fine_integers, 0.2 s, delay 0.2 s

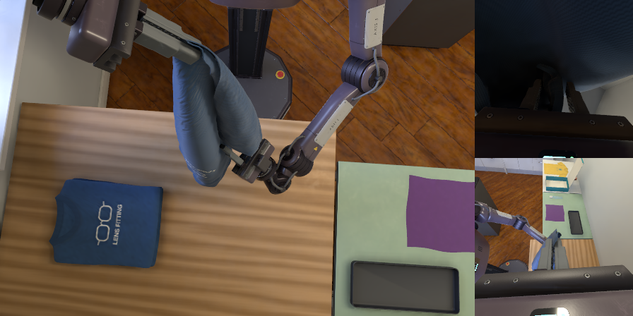R 462 -85 1680, 12 77 -63, 99 -1 17, 3. L 481 -38 1241, -36 -61 71, 86 -50 1, 40. Base. Camera 644 -22 2074, -14 0 -99, -5 100 1
46182,-8496,167963,-16872,-18061,-9713,264,48088,-3805,124053,8219,4650,-19669,4003,0,0,0

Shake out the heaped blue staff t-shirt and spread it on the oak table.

46164,-8491,167997,-16869,-18077,-9708,11,47691,-4449,124532,8173,4691,-19752,4003,-5,12,-3
